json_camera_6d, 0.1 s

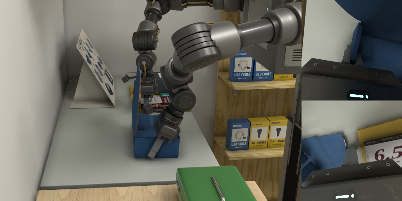R -18 45 1731, -1 96 29, -7 -29 96, 0. L 3 167 1373, -45 85 27, -7 -33 94, 9. Camera 1515, 1 -94 -33
{"right": {"position": [-0.018, 0.045, 1.731], "rotation": [-0.997, 0.014, -0.071, -0.072, -0.287, 0.955], "gripper": 0.000}, "left": {"position": [0.003, 0.167, 1.373], "rotation": [-0.892, -0.403, -0.205, -0.066, -0.332, 0.941], "gripper": 0.009}}

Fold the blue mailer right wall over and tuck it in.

{"right": {"position": [-0.017, 0.048, 1.725], "rotation": [-0.998, 0.011, -0.067, -0.068, -0.275, 0.959], "gripper": 0.000}, "left": {"position": [0.002, 0.169, 1.373], "rotation": [-0.884, -0.418, -0.210, -0.066, -0.334, 0.940], "gripper": 0.000}}
